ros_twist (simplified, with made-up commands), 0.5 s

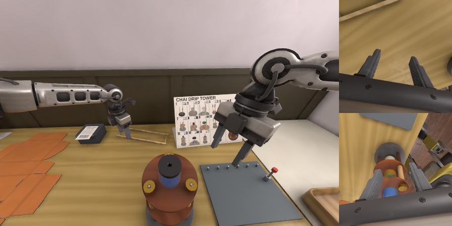R 349 -84 296, -16 16 -97, -71 -71 -1, 54. L 480 320 161, 0 0 -100, -50 -87 0, 58. Base. Camera 127 19 545, 82 18 -54, 21 -98 0

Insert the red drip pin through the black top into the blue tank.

right_twist: {linear: {x: 0.102, y: -0.211, z: -0.060}, angular: {x: -0.13, y: -0.12, z: 0.00}}
right_gripper: {position: 0.041}
left_twist: {linear: {x: 0.000, y: 0.000, z: 0.000}, angular: {x: 0.00, y: 0.00, z: 0.00}}
left_gripper: {position: 0.058}
cmd_vel: {linear: {x: 0.000, y: 0.000}, angular: {z: 0.000}}
